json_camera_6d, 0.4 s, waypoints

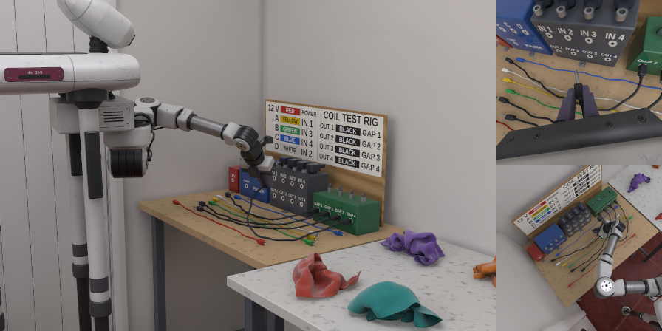R 60 58 2239, 30 65 70, 87 11 -48, 15. Base. Camera 617, 0 -98 -19
{"arm": {"position": [0.060, 0.058, 2.239], "rotation": [0.384, -0.753, 0.534, 0.873, 0.107, -0.477], "gripper": 0.015}, "base": [0.000, 0.000, 0.000]}

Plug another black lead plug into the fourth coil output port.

{"arm": {"position": [0.124, 0.128, 2.255], "rotation": [0.621, -0.713, 0.326, 0.594, 0.157, -0.789], "gripper": 0.000}, "base": [0.000, 0.000, 0.000]}
